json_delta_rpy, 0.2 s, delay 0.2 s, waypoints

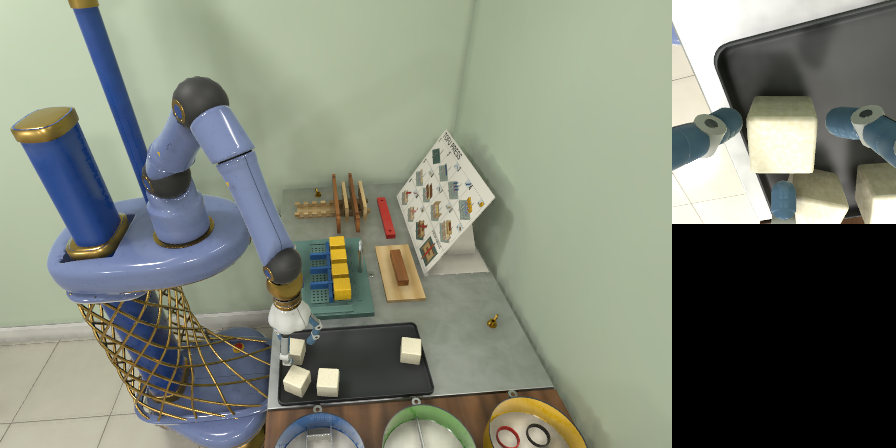R 350 -315 50, 0 0 -100, 72 -70 0, 61, tips 0 -38 146, 33 19 147, -33 19 147. Base. Camera 420 -879 817, 5 80 -60, 100 -8 -2

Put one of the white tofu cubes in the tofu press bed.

{"arm": {"position": {"x": -0.6, "y": 1.1, "z": -2.7}, "rotation": {"roll": -0.1, "pitch": -0.1, "yaw": 0.5}, "grip": 0.41, "thumb": {"thumb_x": 0.0, "thumb_y": 2.0, "thumb_z": 0.0}, "index": {"index_x": -3.0, "index_y": -1.0, "index_z": 0.0}, "middle": {"middle_x": 3.0, "middle_y": -1.0, "middle_z": 0.0}}, "base": {"forward": 0.2, "left": 0.0, "turn_left": 0.0}}
